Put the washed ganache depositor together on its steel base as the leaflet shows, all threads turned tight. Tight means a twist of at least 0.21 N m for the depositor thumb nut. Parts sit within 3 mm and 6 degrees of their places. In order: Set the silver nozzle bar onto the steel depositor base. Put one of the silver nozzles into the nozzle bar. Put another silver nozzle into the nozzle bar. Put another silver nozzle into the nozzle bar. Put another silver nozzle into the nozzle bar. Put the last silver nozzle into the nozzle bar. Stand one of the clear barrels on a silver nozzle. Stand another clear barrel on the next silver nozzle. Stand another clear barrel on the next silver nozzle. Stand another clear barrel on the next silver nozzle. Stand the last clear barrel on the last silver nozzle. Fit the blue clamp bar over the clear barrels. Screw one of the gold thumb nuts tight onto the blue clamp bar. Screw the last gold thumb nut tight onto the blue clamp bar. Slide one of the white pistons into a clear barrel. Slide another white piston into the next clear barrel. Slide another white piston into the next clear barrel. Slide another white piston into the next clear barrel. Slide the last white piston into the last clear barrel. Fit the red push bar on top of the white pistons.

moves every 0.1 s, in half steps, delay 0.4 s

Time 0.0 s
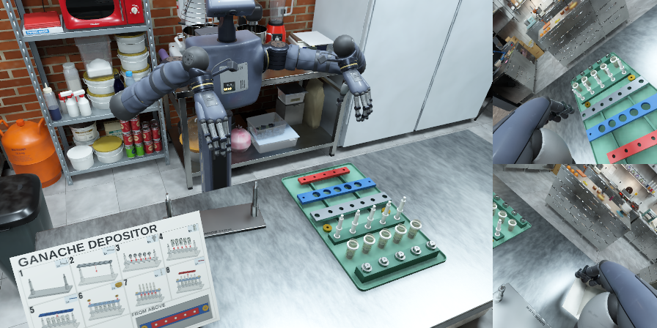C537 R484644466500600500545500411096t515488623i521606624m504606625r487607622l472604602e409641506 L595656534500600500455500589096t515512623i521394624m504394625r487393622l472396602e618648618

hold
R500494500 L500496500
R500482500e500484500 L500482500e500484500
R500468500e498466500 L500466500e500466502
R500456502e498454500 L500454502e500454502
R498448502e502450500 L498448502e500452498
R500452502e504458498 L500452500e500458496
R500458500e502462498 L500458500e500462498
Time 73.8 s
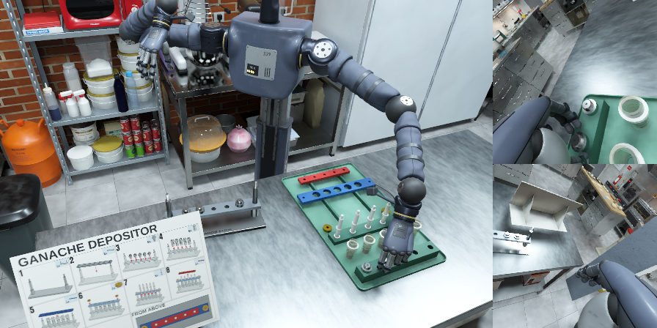C537 R429629549500600500460500408096t515488623i521606624m504606625r487607622l472604602e388619621 L606717419500600500540500592036t515478624i523427625m506427625r490460566l479461559e631644515

Lt500496500i500504500m500505500
Lt500496500i500504500m500505500
Li500504500m500505500
Lt500501500i500504500m500501500
Li500504500
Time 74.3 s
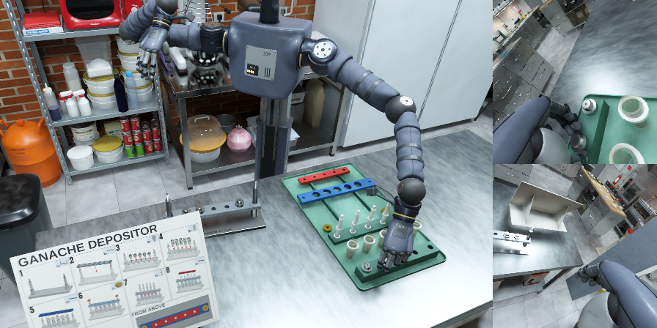C537 R429629549500600500460500408096t515488623i521606624m504606625r487607622l472604602e388619621 L606717419500600500540500592028t515475624i523431625m506432625r490460566l479461559e631644515

Lt500496499i500500499m500503499
Lt501489498i500501499m500505498r500500498l500500499
Lt501485497i500503499m500507498r500500497l501500497
Li499505499r500500497
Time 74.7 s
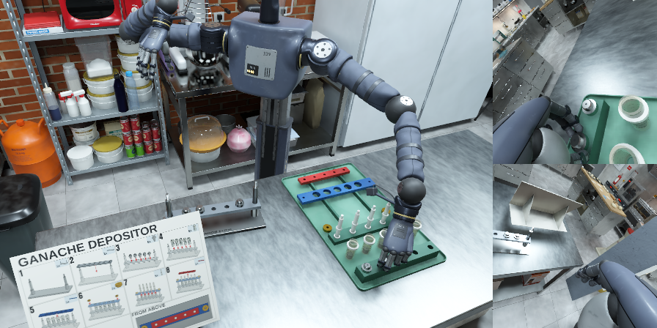C537 R429629549500600500460500408096t515488623i521606624m504606625r487607622l472604602e388619621 L606717419500600500540500592025t515475624i523435625m506435626r490460566l479461559e631644515

Lr500500497l501499497
Lr500500497
Lr500500497l500500498
Lm499507497r500500497l500500498
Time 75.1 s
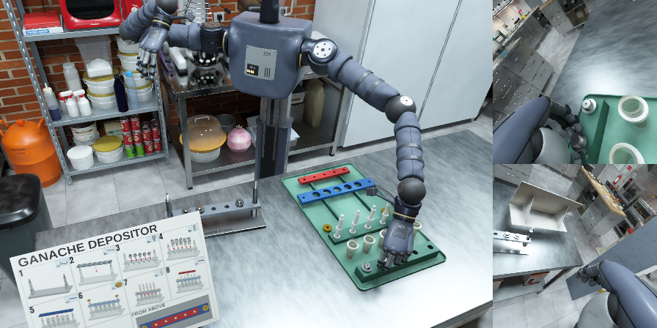C537 R429629549500600500460500408096t515488623i521606624m504606625r487607622l472604602e388619621 L606717419500600500540500592023t515473624i524435625m507435625r490460564l479461558e631644515

L500484500t501487496i499506498l500500498
L500454500t501486496m500508497r500499498l500499498
L500422500r500499498l500499498
L500400502
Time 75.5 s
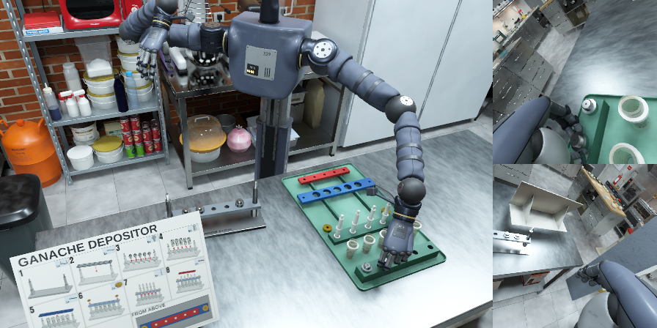C537 R429629549500600500460500408096t515488623i521606624m504606625r487607622l472604602e388619621 L606717419500600500540500592022t515473624i523435625m507435626r490460560l479460554e631644515

L492392504
L476394509t500486496r499499499l500499499e516462509
L451410516e512466507
L427436526500498500500
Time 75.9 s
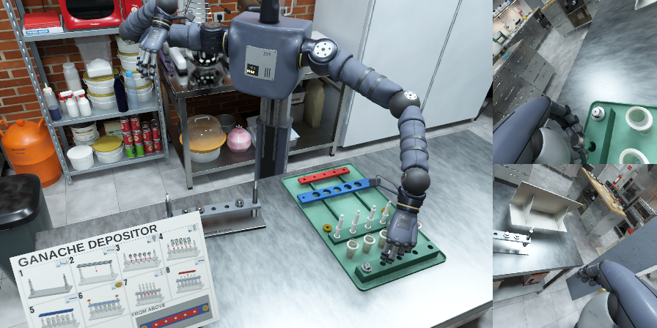C537 R429629549500600500460500408096t515488623i521606624m504606625r487607622l472604602e388619621 L606705419500600500540500592022t516472624i523435625m507436625r490459557l478459552e633640516

L406458533500496500500i500505499r500498499
L398474535
L396482535502498502500
L396484537502496502500
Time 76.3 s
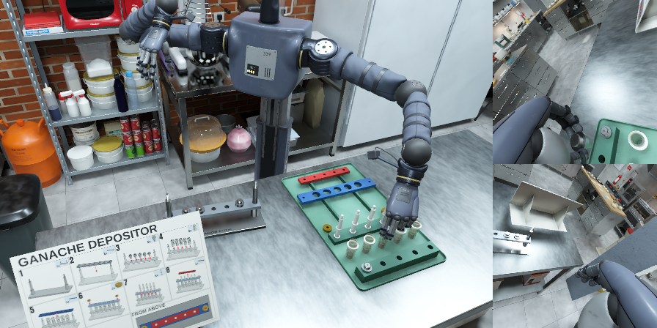C537 R429629549500600500460500408096t515488623i521606624m504606625r487607622l472604602e388620621 L599684422500600500540500592022t515472624i523435625m507436625r490458556l478458551e637632518

L396484537500496500500
L394484537500498500500
L394484537502498500500
L396484537502496500500e452510460
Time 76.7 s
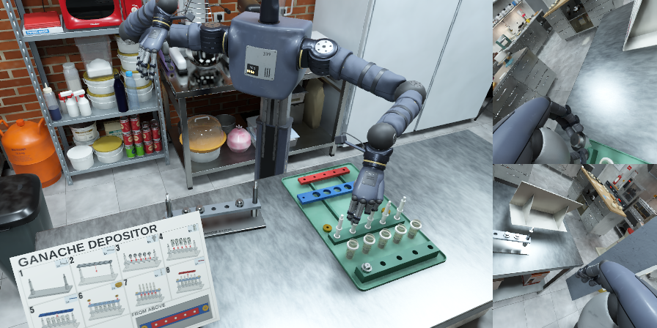C537 R429629549500600500460500408096t515488623i521606624m504606625r487607622l472604602e388620621 L577678430500600500537500593022t515472624i524435625m507435625r490457555l478458551e636632516

L396484537500496500500e448508459
L396486537e438510457
L396488537500498500500e434514459
L396490535500496500500e424512458
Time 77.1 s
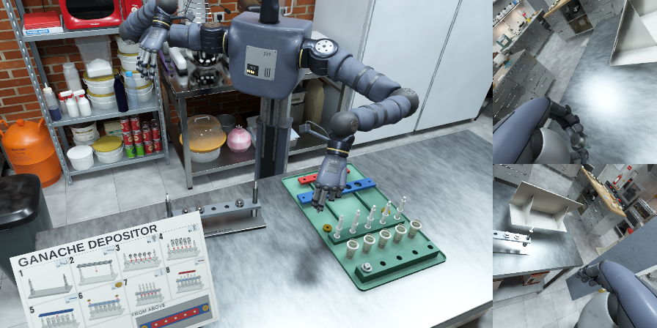C537 R429629549500600500460500408096t515488623i521606624m504606625r487607622l472604602e388620621 L553675438500600500535500594022t515472624i524435625m507435625r490457555l478458551e628635509

L394492537e416508460
L394492537500498500500
L396496537500496500500
L396498539500496500500
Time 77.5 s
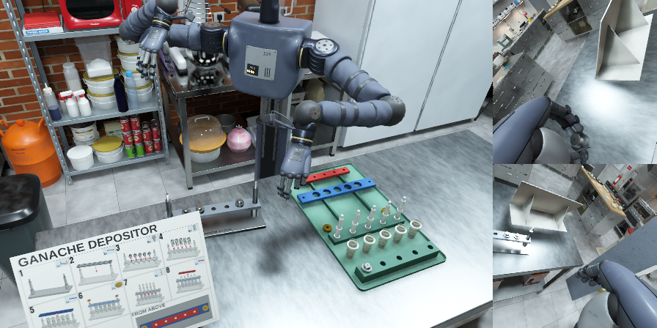C537 R429629549500600500460500408096t515488623i521606624m504606625r487607622l472604602e388619621 L531672446500600500533500595022t515472624i524435625m507435625r490457555l478458551e615637500

L396500539500496500500
L396500537e401500487
L402516533500498500500e406504495
L414544532500498500500e420518504
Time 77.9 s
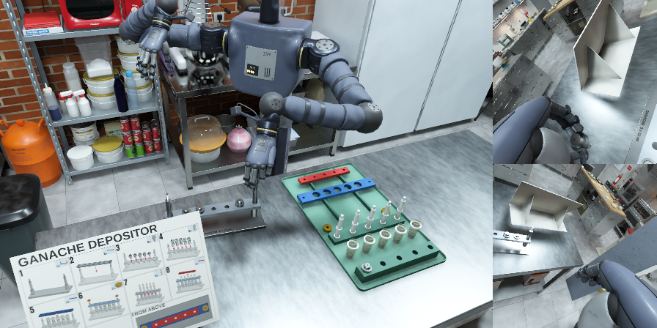C537 R429629549500600500460500408096t515488623i521606624m504606625r487607622l472604602e388619621 L507671454500600500530500595022t515472624i524435625m507435625r490457555l478458551e596639492

L439572523e445536511
L471592511500498502500e477542513
L494592504
L502578500
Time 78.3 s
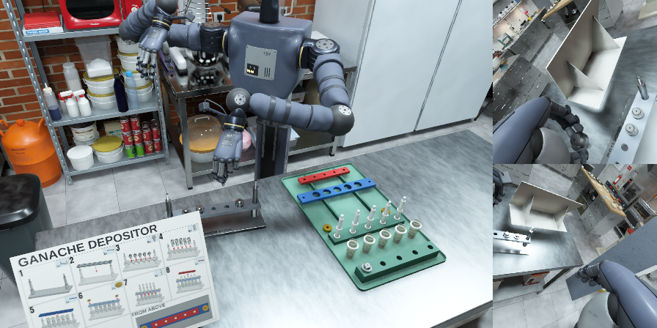C537 R429629549500600500460500408096t515488623i521606624m504606625r487607622l472604602e388619621 L485673462501600500528500596022t515472624i524435625m507435625r490457555l478458551e574641489

L502552500
hold
L500502500
hold
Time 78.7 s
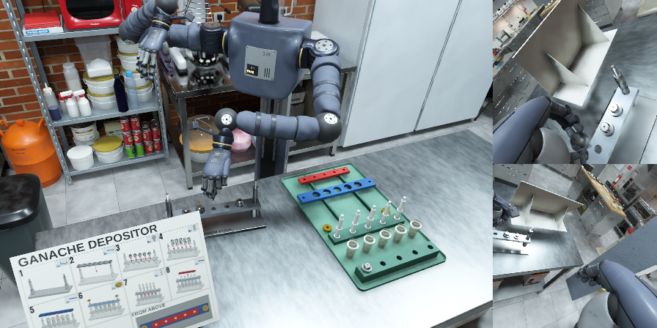C537 R429629549500600500460500408096t515488623i521606624m504606625r487607622l472604602e388620621 L479692464500600501527499596022t515472624i524435625m507435625r490457555l478458551e566649492

hold
hold
hold
hold
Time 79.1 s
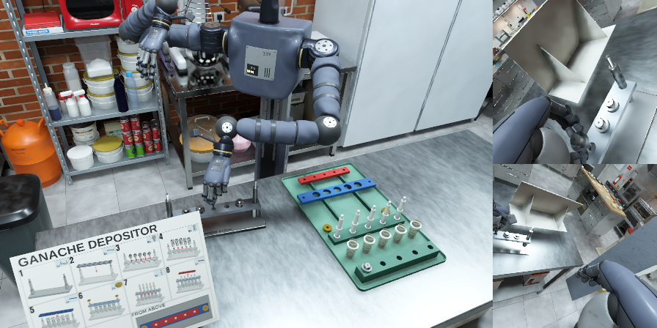C537 R429629549500600500460500408096t515488623i521606624m504606625r487607622l472604602e388620621 L479697464500600500527500596022t515472624i524435625m507435625r490457555l478458551e567652493

L502498500
hold
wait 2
L500504502496500500500
L498506504494500498500
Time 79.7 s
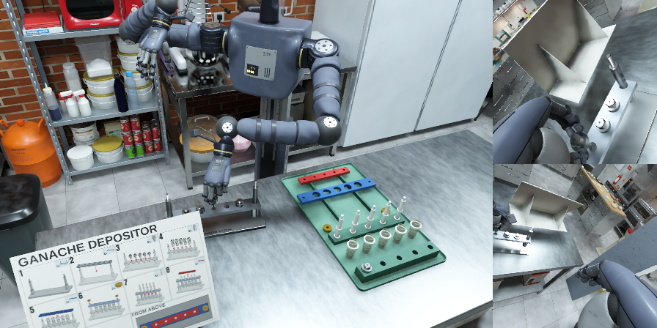C537 R429629549500600500460500408096t515488623i521606624m504606625r487607622l472604602e388620621 L479697464500600500527500596022t515472624i524435625m507435625r490457555l478458551e567652493

L498508504
L500510500
L502512500
L502514500
L502526500
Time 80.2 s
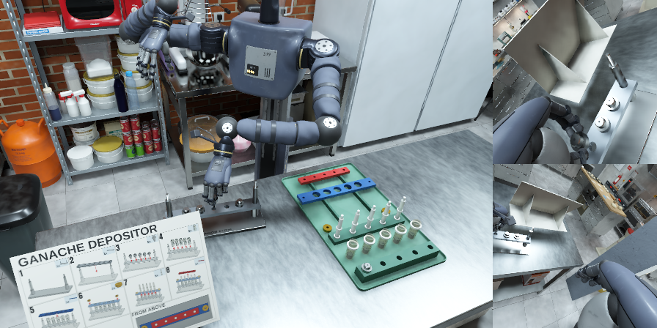C537 R429629549500600500460500408096t515488623i521606624m504606625r487607622l472604602e388620621 L479698464500600498527502596022t515472624i524435625m507435625r490457555l478458551e567653493

L500536500
L500532500
L500518500
hold
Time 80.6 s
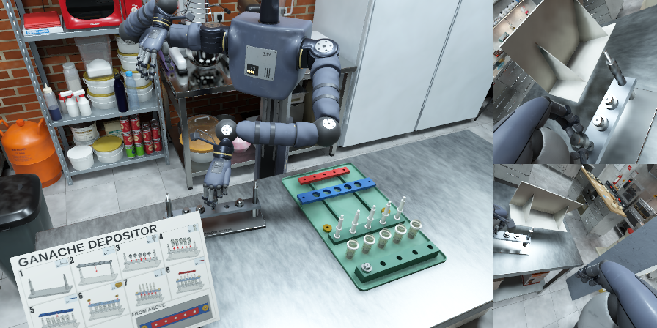C537 R429629549500600500460500408096t515488623i521606624m504606625r487607622l472604602e388620621 L479700464501600498527502596022t515472624i524435625m507435625r490457555l478458551e567654494

hold
L500500502
hold
hold
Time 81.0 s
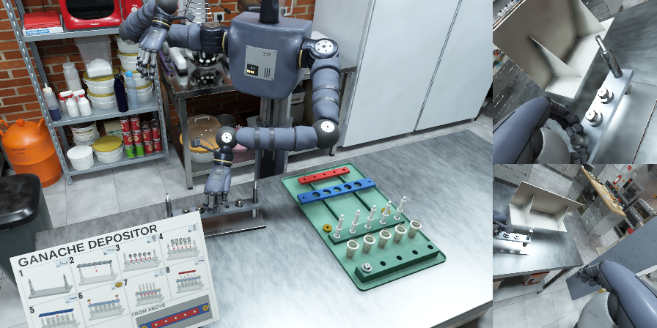C537 R429629549500600500460500408096t515488623i521606624m504606625r487607622l472604602e388620621 L479707464501600498527502596022t515472624i524435625m507435625r490457555l478458551e567657495

hold
hold
L498500500
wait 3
Lt501493499i499503500m500504499
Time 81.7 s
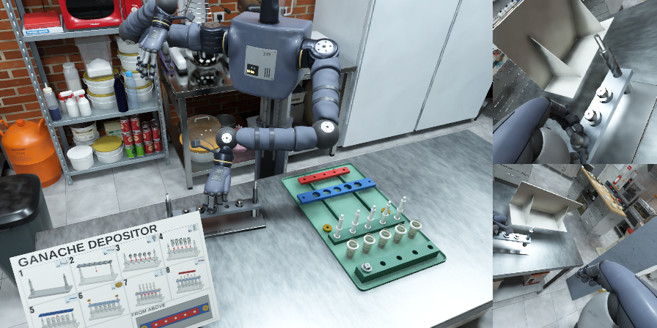C537 R429629549500600500460500408096t515488623i521606624m504606625r487607622l472604602e388620621 L479707464501600498527502596022t515472624i524435625m507435625r490457555l478458551e567657495

L502498500t500499500i500500501m500501500
L500496500t500502500i500499500m500499500
L500496500t500502499i500497499m500497499
L500496500t500503499i500496499m500496499
L500490500t500507500i500492500m500491500r500501502l500501501
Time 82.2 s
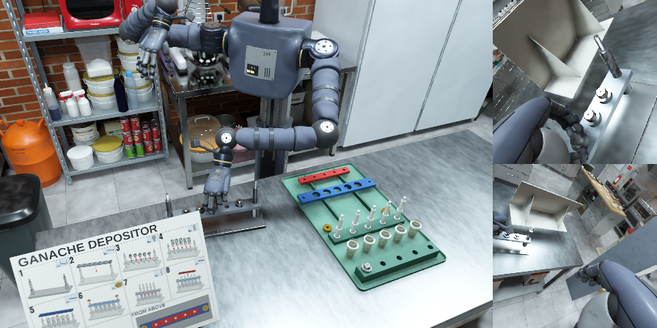C537 R429629549500600500460500408096t515488623i521606624m504606625r487607622l472604602e388620621 L479707464501600498527502596022t515472624i524435625m507435626r490457555l478458551e566657495

L500466500m500493500r500504504l501503503e502482492
L502438500t500504501r500501505l500501504e503468486
L504412500r500501503l500501503e503456482
L510400496r500499505l501501505
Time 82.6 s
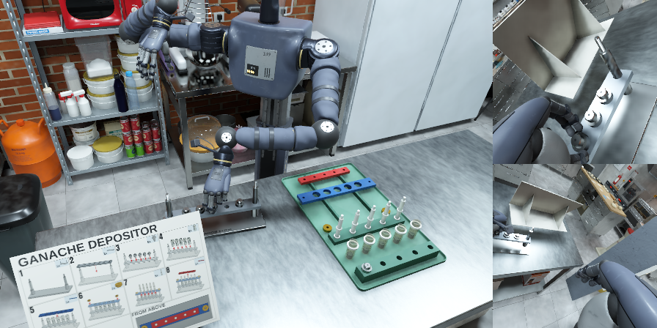C537 R429629549500600500460500408096t515488623i521606624m504606625r487607622l472604602e388620621 L479706464501600498527502596028t515475624i524432625m507432625r490457555l478458551e566657495

L533406486500502500500
L559426473l501500504
L584456462502502500500r500500502
L598482457502504500500l500500501e594484503
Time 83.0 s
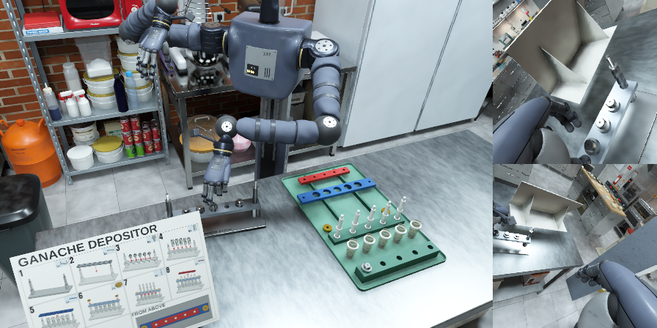C537 R429629549500600500460500408096t515488623i521606624m504606625r487607622l472604602e388620621 L479694464501600498527502596041t515482625i524426625m507425625r490459560l478460554e567651493

L602496455r500501501e602490511
L602500455500504500500r500501501e595490517
L600504457502504500500e591492522
L600504457502504500500e585490526
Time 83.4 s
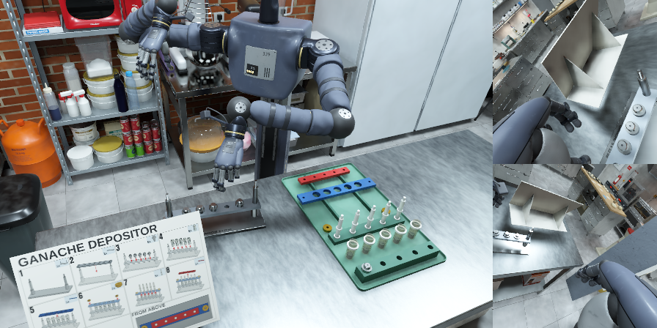C537 R429629549500600500460500408096t515488623i521606624m504606625r487607622l472604602e388620621 L491678459500600498528502596041t515481625i524426625m507425625r490459565l479461559e578644490

L600508455500504500500e581490530
L600510453e573488532
L602512455500502500500
L600514457502504500500
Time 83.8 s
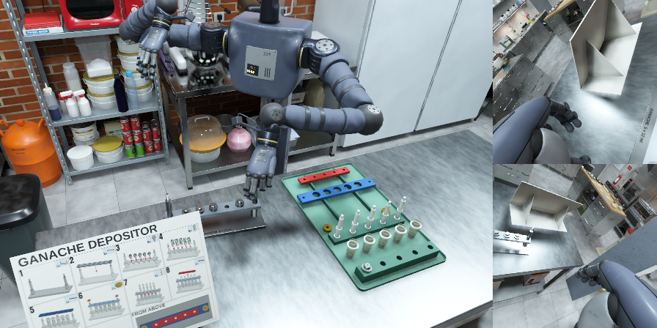C537 R429629549500600500460500408096t515488623i521606624m504606625r487607622l472604602e388619621 L513677449500600498531501595041t515482625i524426625m507425625r490460566l479461560e599641494

L600516457502504500500
L600518455500504500500
L600518455
L600520457500504500500
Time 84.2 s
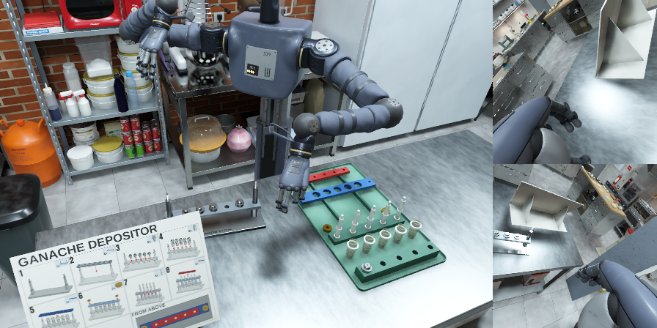C537 R429629549500600500460500408096t515488623i521606624m504606625r487607622l472604602e388619621 L536680439500600499534501594041t515481625i524426625m507425625r490460566l479461560e615639501

L598518455
L598520455500504500500
L598520457e512492509
L596524459500502500500
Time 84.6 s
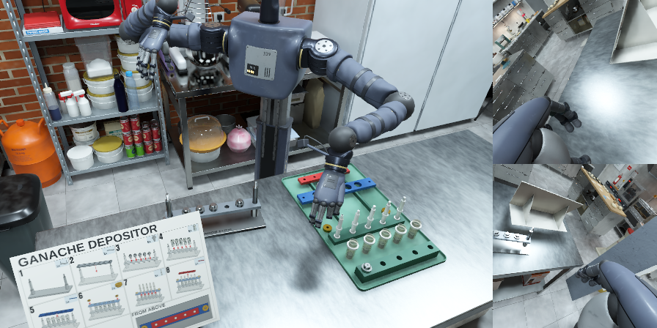C537 R429629549500600500460500408096t515488623i521606624m504606625r487607622l472604602e388619621 L558684429500600500536500593041t515481625i524426625m507425625r490460566l479461560e625637508

L578546466500502500500
L553570477
L527574487498502498500
L506562496
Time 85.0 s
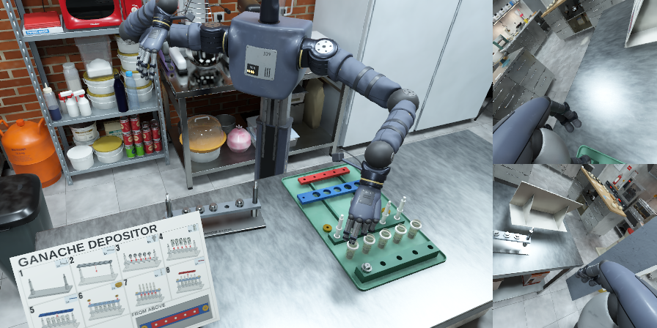C537 R429629549500600500460500408096t515488623i521606624m504606625r487607622l472604602e388619621 L580688419500600500539500592041t515481625i524426625m507425625r490460566l479461560e629636511

L500536502
L500510502500500500500
hold
hold
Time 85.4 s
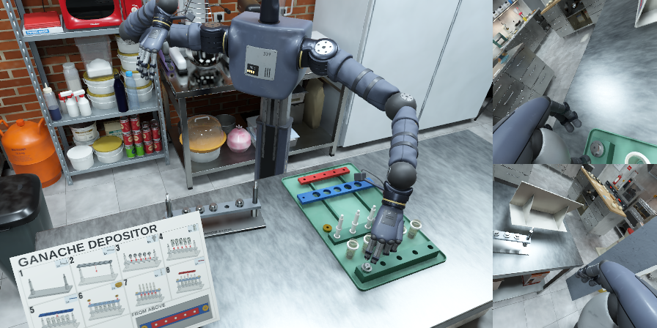C537 R429629549500600500460500408096t515488623i521606624m504606625r487607622l472604602e388619621 L593701414500600500540500591041t515481625i524426625m507425625r490460566l479461560e627640510

L498520500
L500540500
L500544500
L500536500t500499500
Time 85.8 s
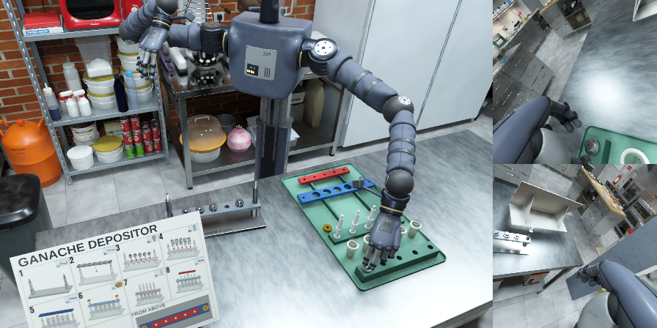C537 R429629549500600500460500408096t515488623i521606624m504606625r487607622l472604602e388619621 L593705414500600500541500591041t515481625i524426625m507425625r490460566l479461560e626642510

L498528502t500494499i500502500m499502500r500500499
L502520500t500498500i500501500r499500500
L500510500t500495499i500502500m500502500r500500499
Lt500501500i500500501r500500501
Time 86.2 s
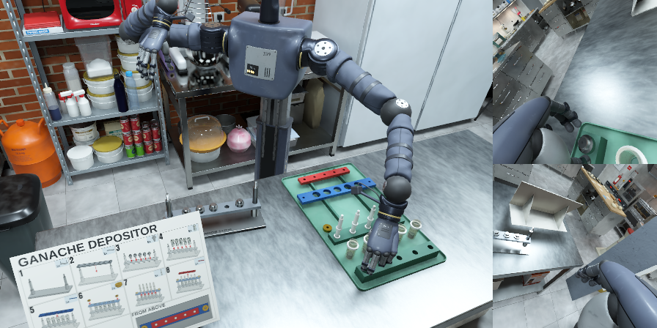C537 R429629549500600500460500408096t515488623i521606624m504606625r487607622l472604602e388619621 L593712414500600500541500591041t515481625i524426625m507425625r490460566l479461560e625645509

L500500500
Lt500498500i500504500m500504500
Lt500496500i500507499m500505500
Li500507499m500505500
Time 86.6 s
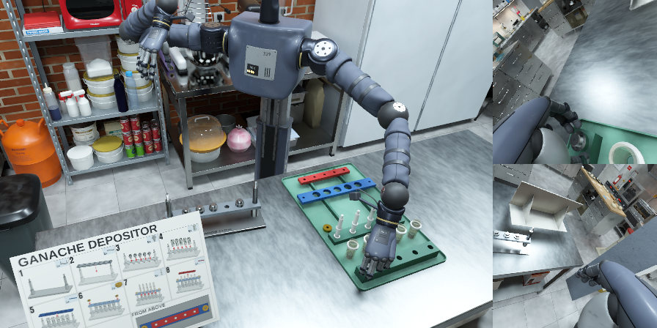C537 R429629549500600500460500408096t515488623i521606624m504606625r487607622l472604602e388619621 L592717414500600500541500591036t515478624i524427625m506427625r490460566l479461560e623647509

Lt500497500i500506500m500505500
Lt500497500i500499500m500505500
Lt500499500m500505500
Lt500498499i499502499m500501499r500500499
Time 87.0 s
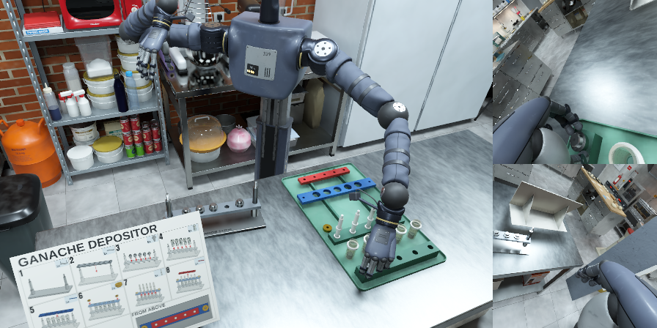C537 R429629549500600500460500408096t515488623i521606624m504606625r487607622l472604602e388619621 L592717414500600500541500591029t515475624i524432625m506431625r490460566l479461560e623647509

Lt500492498i499507499m500503498r500500498l500500498
Lt500490498i499507499m500504498r500500497l501500497
Lt500492499i500504500m500503499r500500497
Lt501491498i500504499m499504499r500500497l501499497
Lr500500497
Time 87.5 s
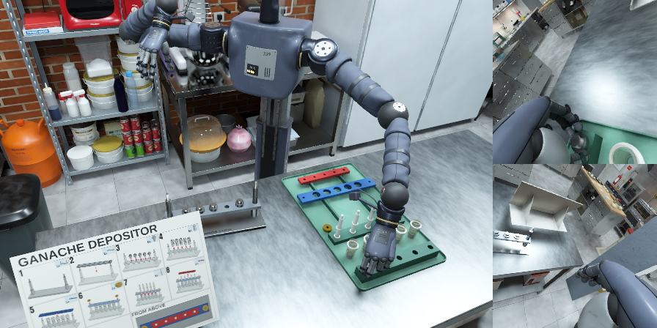C537 R429629549500600500460500408096t515488623i521606624m504606625r487607622l472604602e388619621 L592717414500600500541500591026t515475624i524433625m507435626r490460566l479461560e623647509

Lt501490498i499506499m500506499r500500497l500500498
L500494500r500500497l500500498
L500470500
L500442500m500505498r500499497l500499498
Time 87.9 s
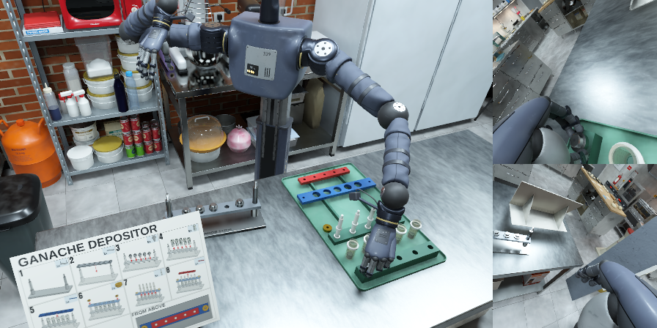C537 R429629549500600500460500408096t515488623i521606624m504606625r487607622l472604602e388619621 L592717414500600500541500591023t515473624i524436625m506435625r490460563l479461556e623647509

L500414500
L498398502t501488497i499506498m499506497l500499498e522456505
L490394508t501486496r500499499e520456505
L473402515t501485496i499507497m500506497l500499499e516464505
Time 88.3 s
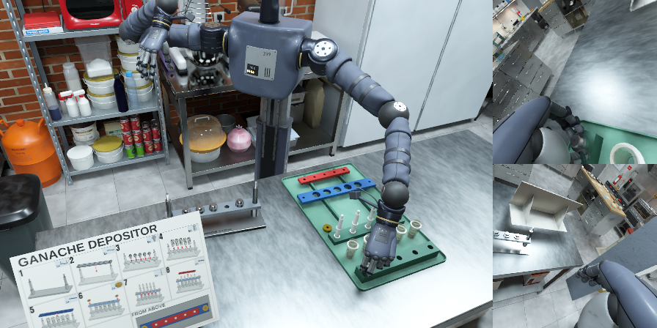C537 R429629549500600500460500408096t515488623i521606624m504606625r487607622l472604602e388619621 L592714414500600500541500591022t515473624i524437626m507435626r490460559l479460553e624646509

L449420526500498500500i499507498r499499499
L428442537502496500500r499499499
L414462544502496500500t501486496r500498499
L408476548500496500500
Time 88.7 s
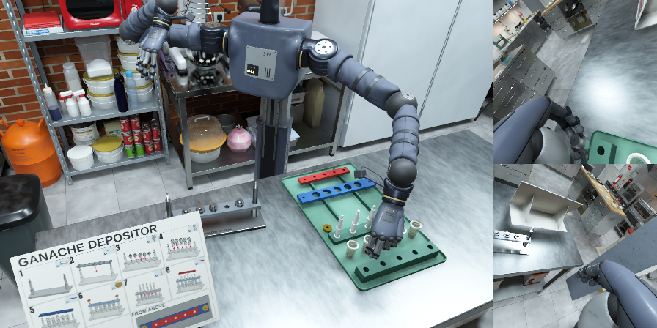C537 R429629549500600500460500408096t515488623i521606624m504606625r487607622l472604602e388619621 L592693414500600500541500591022t515473624i524437626m506436625r490459557l478459551e629637511

L405482549500496500500
L405482549
L406482547500498502500
L406484547500496500500
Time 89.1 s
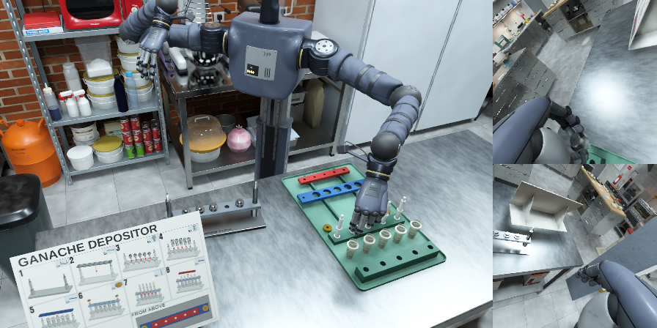C537 R429629549500600500460500408096t515488623i521606624m504606625r487607622l472604602e388620621 L577680422500600500538500592022t515473624i524437625m506435625r490457556l478458551e630633511

L405484549502496500500e461502470
L405484549502496500500
L406484547500496500500
L405486549
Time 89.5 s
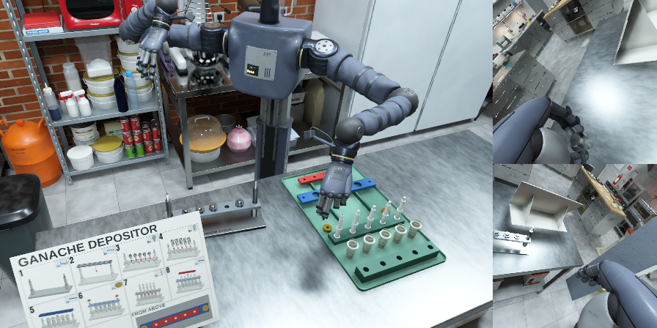C537 R429629549500600500460500408096t515488623i521606624m504606625r487607622l472604602e388620621 L556676432500600499536501593022t516473624i524437626m506435625r490457556l478458551e626635508

L405488549500498500500
L403492549502496500500
L403494549502496500500e421502468
L405496549500496500500
